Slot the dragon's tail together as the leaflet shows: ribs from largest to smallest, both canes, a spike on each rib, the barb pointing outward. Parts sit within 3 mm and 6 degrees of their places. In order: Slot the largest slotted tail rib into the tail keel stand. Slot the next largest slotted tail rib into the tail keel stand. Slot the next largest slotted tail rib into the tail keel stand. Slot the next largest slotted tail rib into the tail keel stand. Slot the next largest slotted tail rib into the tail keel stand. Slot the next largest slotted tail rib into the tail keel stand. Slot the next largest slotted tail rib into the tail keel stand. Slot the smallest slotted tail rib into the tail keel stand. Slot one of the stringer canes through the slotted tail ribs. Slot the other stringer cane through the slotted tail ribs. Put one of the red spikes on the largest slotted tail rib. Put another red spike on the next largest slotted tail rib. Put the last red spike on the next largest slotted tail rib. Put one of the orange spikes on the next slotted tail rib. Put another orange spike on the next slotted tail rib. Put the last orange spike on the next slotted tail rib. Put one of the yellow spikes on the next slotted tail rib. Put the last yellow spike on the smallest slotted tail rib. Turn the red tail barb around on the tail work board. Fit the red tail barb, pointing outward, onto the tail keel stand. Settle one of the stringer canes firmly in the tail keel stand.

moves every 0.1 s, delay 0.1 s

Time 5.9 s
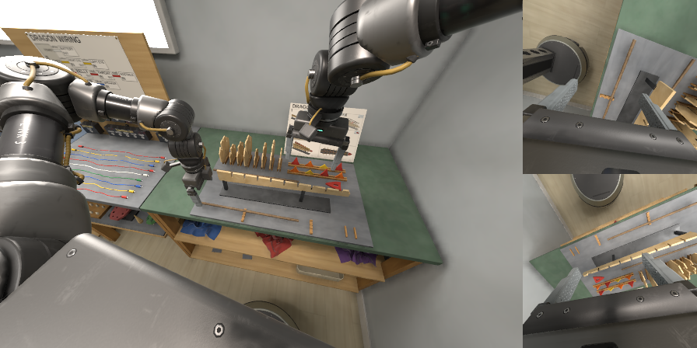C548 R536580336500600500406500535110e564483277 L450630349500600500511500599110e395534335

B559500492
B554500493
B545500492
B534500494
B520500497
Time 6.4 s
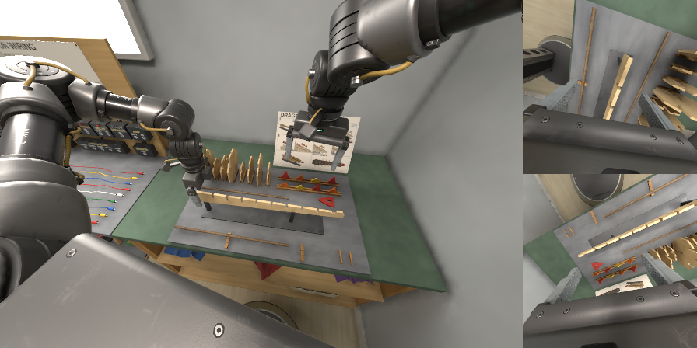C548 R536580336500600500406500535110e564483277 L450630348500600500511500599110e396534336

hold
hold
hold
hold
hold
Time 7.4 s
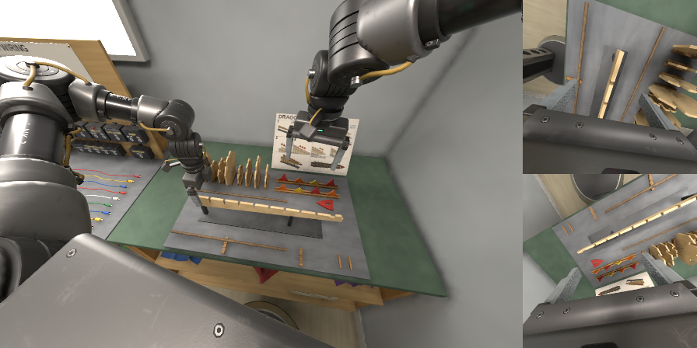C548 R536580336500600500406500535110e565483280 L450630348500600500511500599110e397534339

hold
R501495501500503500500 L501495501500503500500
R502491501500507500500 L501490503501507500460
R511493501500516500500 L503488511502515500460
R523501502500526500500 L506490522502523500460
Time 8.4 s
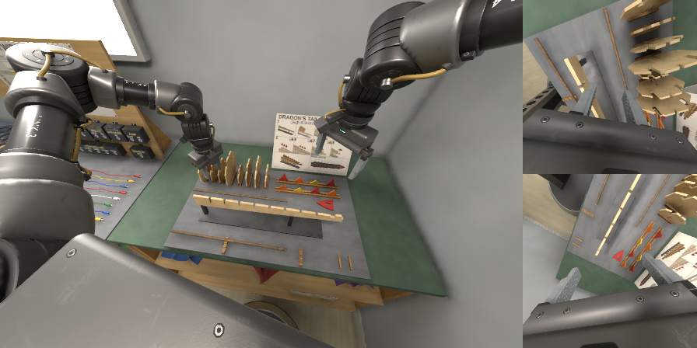C548 R557585339500600500451500587110e582489283 L456625371501600506570495572040e404530341

R553524505500544500500 L514499557505542503500e531507513
R554524506500545500500 L514500558506542503500
R554525507500544499500e538533503 L513501555506541504500
R554525508500544499500 L511505546505536504500e531511510
R555526507500545500500 L509511534504531504500e523517508
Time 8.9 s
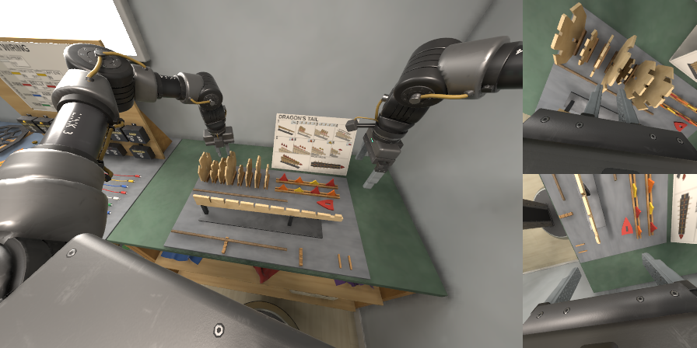C548 R584598342500600500525500597110e604505286 L463626399502599513600497509027e421532348

R555525507500544500500 L505515518503520503500e511519505
R552523507500543499500 L501514506503510501500e504513503
R545519505500538499500 L499509500502503500500e498509501
R536516504501531499500
R526512503501521499500 L500501500500500500500
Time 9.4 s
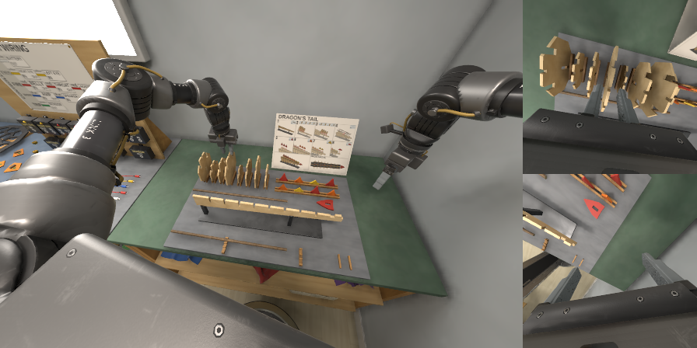C548 R609609345500600500583501556110e616519286 L465631405502599516599500485027e427539350

R517508502500513500500
R508503501500506500500
hold
L499500499
R499499500
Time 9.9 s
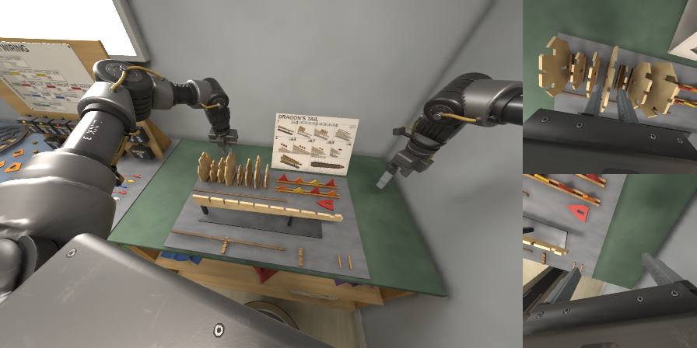C548 R615612346500600500591500542110e618523286 L465631405502599516599500485027e427539350

hold
L500503500
L500510500
L500519499
L500527499
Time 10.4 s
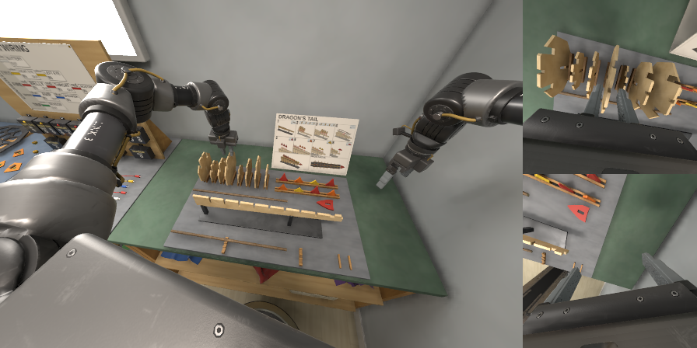C548 R615612346500600500591500542110e618523286 L465634405502599516599500485027e427540351

L499529499
L499523500
L500514500
hold
hold
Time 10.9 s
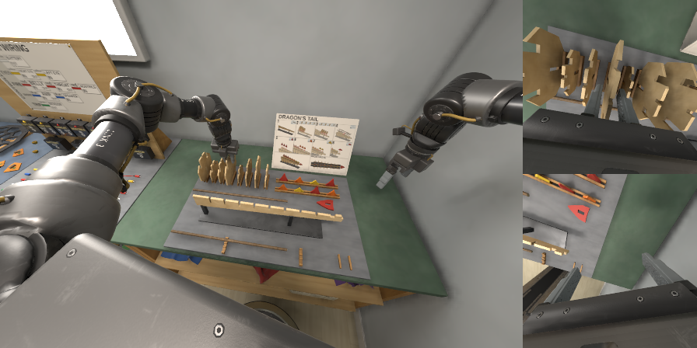C548 R615612346500600500591500542110e618523286 L465645405502599515599500485027e429548351

hold
L499500500500500500474
L499500500
hold
hold
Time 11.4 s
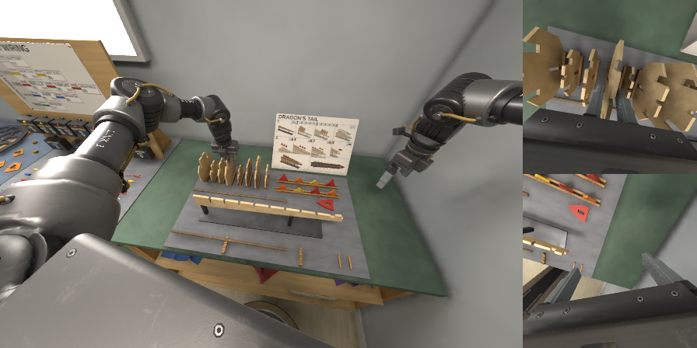C548 R615612346500600500591500542110e618523286 L465645405502599515599500485015e429548351

hold
hold
L500496500
L500491500
L500480500
L500467499
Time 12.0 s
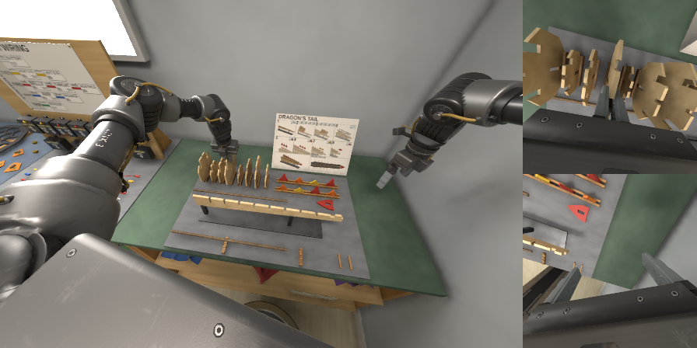C548 R615612346500600500591500542110e618523286 L465643405502599515599500485006e428547351

L500455499
L501447499
L500445496
L498446489e489465491
L495451479e482466488
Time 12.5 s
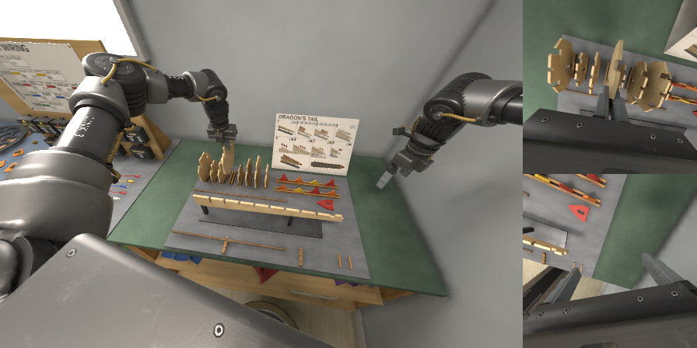C548 R615612346500600500591500542110e618523286 L465622405502599516599500485006e425534349

L492457468
L490466458
L489473452e467479482
L488479449e468478480
L488484447e470482480
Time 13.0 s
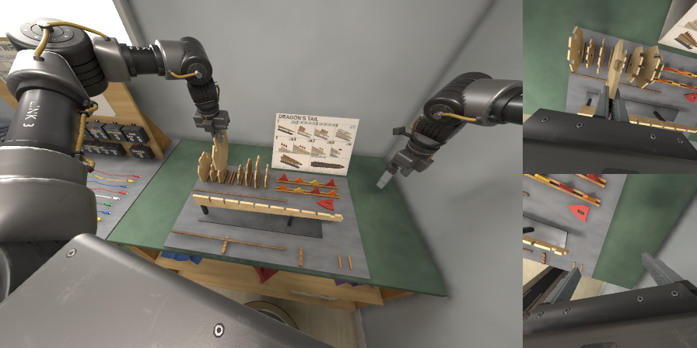C548 R615612346500600500591500542110e618523286 L461602389502599516599500485006e412520342

L488486446e470486480
L488487446e474483478
L488487447e476484478
L488488446e478488479
L490495456e482495486
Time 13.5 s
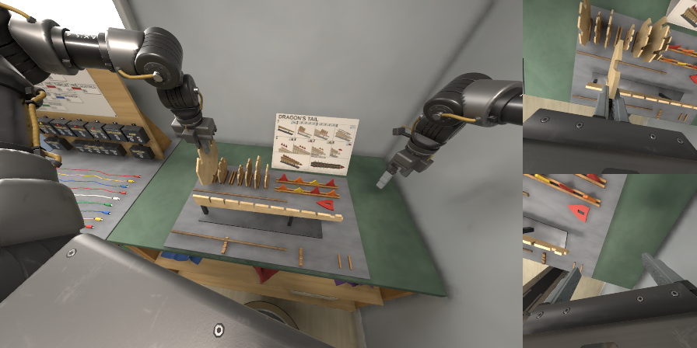C548 R615612346500600500591500542110e618523286 L455595363502599516599500485006e398512331

L493507470e489502494
L497516486
L500518495
L501513500
hold
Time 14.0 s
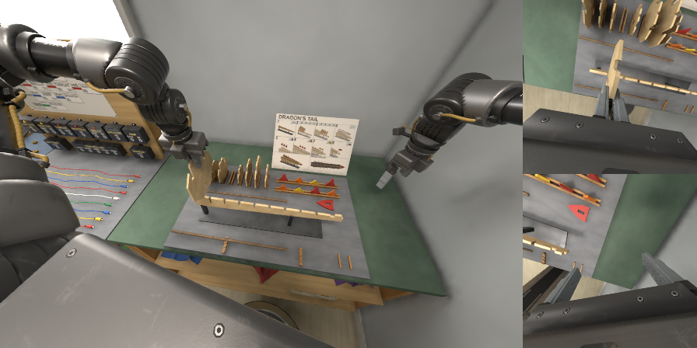C548 R615612346500600500591500542110e618523286 L452598350502599516599500485006e393513329

hold
hold
hold
L500506500
L500512500
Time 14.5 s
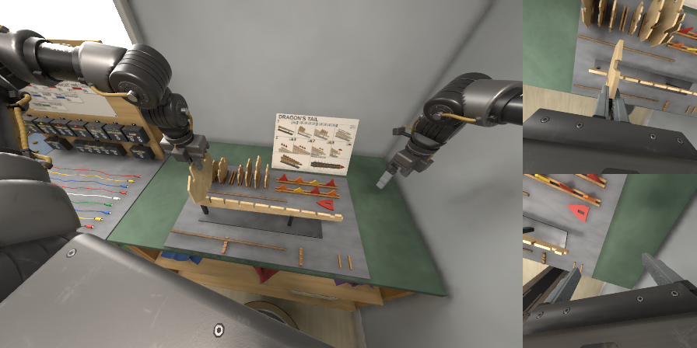C548 R615612346500600500591500542110e618523286 L452600350502599516599500485006e393514330

L500518500
L500520500
L500520499
L500517499
L500518500
